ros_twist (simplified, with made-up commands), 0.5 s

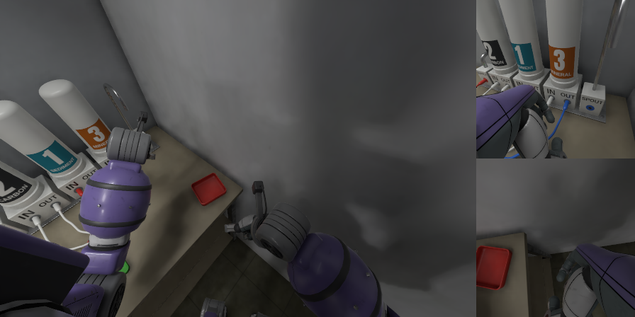R 278 65 88, -9 77 -64, 45 -54 -71, 15, tips 17 26 106, 17 68 107, 7 43 74, -10 40 66. L 404 400 132, 48 0 -88, 21 -97 12, 15, tips 17 -26 106, 17 -68 108, 6 -44 75, -10 -40 66. Base. Head 14 52. Camera 131 18 589, 60 15 -79, 24 -97 0

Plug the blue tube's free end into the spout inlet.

right_twist: {linear: {x: 0.000, y: 0.000, z: 0.000}, angular: {x: 0.00, y: 0.00, z: 0.00}}
right_gripper: {position: 0.015}
right_thumb: {thumb_x: 0.000, thumb_y: 0.000, thumb_z: 0.000}
right_index: {index_x: 0.000, index_y: 0.000, index_z: 0.000}
right_middle: {middle_x: 0.000, middle_y: 0.000, middle_z: 0.000}
right_ring: {ring_x: 0.000, ring_y: 0.000, ring_z: 0.000}
left_twist: {linear: {x: 0.013, y: -0.007, z: 0.114}, angular: {x: 0.16, y: 0.05, z: -0.34}}
left_gripper: {position: 0.015}
left_thumb: {thumb_x: 0.000, thumb_y: 0.000, thumb_z: 0.000}
left_index: {index_x: 0.000, index_y: 0.000, index_z: 0.000}
left_middle: {middle_x: 0.000, middle_y: 0.000, middle_z: 0.000}
left_ring: {ring_x: 0.000, ring_y: 0.000, ring_z: 0.000}
cmd_vel: {linear: {x: 0.000, y: 0.000}, angular: {z: 0.000}}
head: {pan: 0.00, tilt: 0.00}
